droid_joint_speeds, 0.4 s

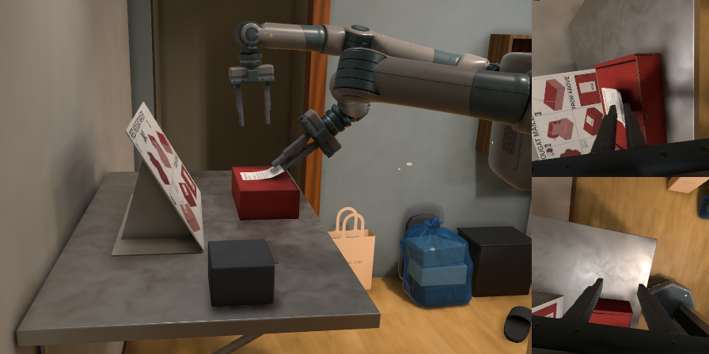R joints 106 28 -105 51 -74 97 -81, 759 -321 189, -9 -2 -100, -97 -23 9, 68. L joints 98 -6 -108 95 51 -94 29, 671 -115 103, 75 17 -64, -62 -14 -77, 14. Torso joints 631. Base. Camera 610 1288 468, 7 -96 -27, -100 -7 2

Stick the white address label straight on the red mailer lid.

[0.00, 0.00, 0.00, 0.00, 0.00, 0.00, 0.00, 0.47, 0.00, 0.00, 0.00, 0.00, 0.00, 0.00, 0.00, 0.89, 0.000, 0.000, 0.000, 0.000]
